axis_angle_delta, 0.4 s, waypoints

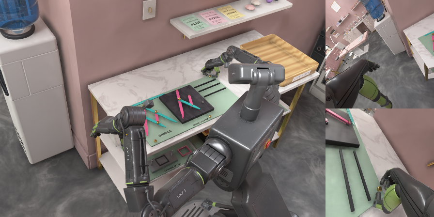R 486 -583 8, 0 -1 -100, 93 37 0, 12, tips 18 28 106, 18 66 108, 6 44 74, -10 40 66, -21 39 60. L 344 372 357, 0 0 -100, -100 0 0, 96, tips 15 12 123, 21 -106 124, 4 -106 125, -13 -107 122, -28 -104 102. Base. Camera -244 932 1289, 41 -60 -69, -78 -62 7

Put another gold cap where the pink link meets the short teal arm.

right position: 0.1 0.1 -0.4; gripper: 1.2; thumb: 0.0 0.0 0.0; index: -0.1 0.0 0.1; middle: 0.0 0.0 0.0; little: 0.0 0.0 0.0
left position: 0.0 0.1 0.0
base: 0.0 0.0 0.0
